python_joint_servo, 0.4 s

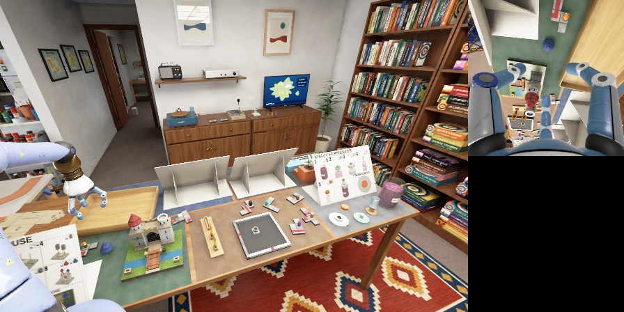R joints -40 32 -43 91 24 67 13, 527 93 262, -1 -1 -100, 93 -36 -1, 73, tips 0 -45 146, 39 22 147, -39 22 147. Torso joints 580. Base. Camera -207 -302 801, 85 -24 -47, -29 -96 -2
arm.servo_j([-0.695, 0.563, -0.751, 1.591, 0.412, 1.169, 0.219])
arm.gripper.move(0.073)
arm.move_thumb(0.000, -0.045, 0.146)
arm.move_index(0.039, 0.022, 0.147)
arm.move_middle(-0.039, 0.022, 0.147)
torso.move(0.580)
base.move(0.000, 0.000, 0.000)

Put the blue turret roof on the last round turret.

arm.servo_j([-0.722, 0.724, -0.756, 1.686, 0.586, 0.980, 0.494])
arm.gripper.move(0.074)
arm.move_thumb(0.000, -0.045, 0.147)
